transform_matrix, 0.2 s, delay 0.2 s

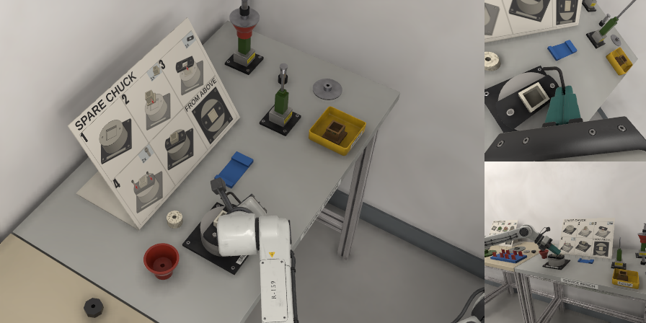R 778 -358 98, -2 -75 -66, -72 -45 53, 4. Base. Camera 725 520 1320, 4 -64 -77, -100 -7 0
matrix: 0.690 -0.724 -0.016 0.778 -0.487 -0.448 -0.750 -0.358 0.535 0.525 -0.662 0.098; gripper: 0.004
base: 0.000 0.000 0.000

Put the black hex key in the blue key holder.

matrix: 0.175 -0.970 0.170 0.782 -0.794 -0.242 -0.558 -0.425 0.582 -0.038 -0.812 0.083; gripper: 0.000
